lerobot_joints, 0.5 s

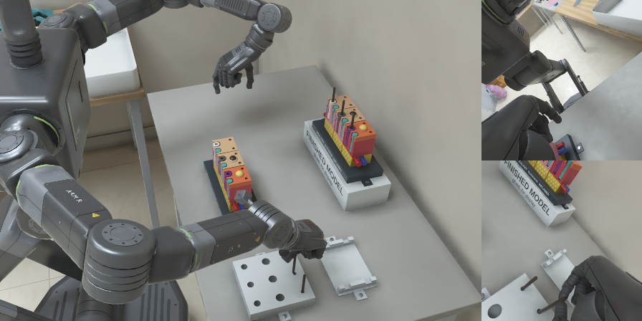R joints 104 54 -122 93 91 -30 8, 548 -260 92, -1 1 -100, 85 53 0, 0, tips 18 37 105, 19 53 107, 6 43 71, -10 40 64, -21 39 58. L joints 103 38 -102 77 128 -110 -127, 439 229 204, -1 -1 -100, 98 19 -1, 49, tips 15 -3 124, 15 -90 125, 6 -44 74, -10 -41 66, -21 -39 59. Torso joints 277. Base. Camera 381 -965 1037, 5 73 -68, 100 -7 -1
{"right_j1.pos": 103.9, "right_j2.pos": 54.1, "right_j3.pos": -121.5, "right_j4.pos": 93.4, "right_j5.pos": 90.9, "right_j6.pos": -30.3, "right_j7.pos": 7.7, "right_grip.pos": 0, "right_thumb_x.pos": 17.6, "right_thumb_y.pos": 36.6, "right_thumb_z.pos": 105.4, "right_index_x.pos": 19.1, "right_index_y.pos": 52.7, "right_index_z.pos": 107.1, "right_middle_x.pos": 6.5, "right_middle_y.pos": 43.4, "right_middle_z.pos": 71.4, "right_ring_x.pos": -9.8, "right_ring_y.pos": 40.2, "right_ring_z.pos": 63.7, "right_little_x.pos": -21.0, "right_little_y.pos": 39.0, "right_little_z.pos": 57.5, "left_j1.pos": 102.5, "left_j2.pos": 37.6, "left_j3.pos": -101.7, "left_j4.pos": 76.9, "left_j5.pos": 128.1, "left_j6.pos": -109.7, "left_j7.pos": -126.9, "left_grip.pos": 51, "left_thumb_x.pos": 15.3, "left_thumb_y.pos": -3.0, "left_thumb_z.pos": 124.3, "left_index_x.pos": 14.8, "left_index_y.pos": -90.3, "left_index_z.pos": 125.1, "left_middle_x.pos": 6.1, "left_middle_y.pos": -43.6, "left_middle_z.pos": 74.0, "left_ring_x.pos": -10.1, "left_ring_y.pos": -40.6, "left_ring_z.pos": 65.8, "left_little_x.pos": -21.2, "left_little_y.pos": -39.4, "left_little_z.pos": 59.4, "t1.pos": 277.4, "forward.pos": 0.0, "left.pos": 0.0, "turn_left.pos": 0.0}

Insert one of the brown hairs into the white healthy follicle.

{"right_j1.pos": 116.4, "right_j2.pos": 50.2, "right_j3.pos": -118.8, "right_j4.pos": 108.9, "right_j5.pos": 80.1, "right_j6.pos": -42.2, "right_j7.pos": 34.5, "right_grip.pos": 0, "right_thumb_x.pos": 18.6, "right_thumb_y.pos": 42.2, "right_thumb_z.pos": 102.9, "right_index_x.pos": 19.7, "right_index_y.pos": 48.6, "right_index_z.pos": 104.7, "right_middle_x.pos": 6.5, "right_middle_y.pos": 43.5, "right_middle_z.pos": 65.7, "right_ring_x.pos": -9.7, "right_ring_y.pos": 40.0, "right_ring_z.pos": 58.0, "right_little_x.pos": -20.5, "right_little_y.pos": 39.1, "right_little_z.pos": 53.0, "left_j1.pos": 102.3, "left_j2.pos": 37.5, "left_j3.pos": -101.7, "left_j4.pos": 76.7, "left_j5.pos": 128.0, "left_j6.pos": -109.6, "left_j7.pos": -127.0, "left_grip.pos": 51, "left_thumb_x.pos": 15.0, "left_thumb_y.pos": -3.3, "left_thumb_z.pos": 123.9, "left_index_x.pos": 14.7, "left_index_y.pos": -90.1, "left_index_z.pos": 125.1, "left_middle_x.pos": 6.1, "left_middle_y.pos": -43.6, "left_middle_z.pos": 74.1, "left_ring_x.pos": -10.1, "left_ring_y.pos": -40.5, "left_ring_z.pos": 65.2, "left_little_x.pos": -20.7, "left_little_y.pos": -39.3, "left_little_z.pos": 59.1, "t1.pos": 278.5, "forward.pos": 0.0, "left.pos": 0.0, "turn_left.pos": 0.0}
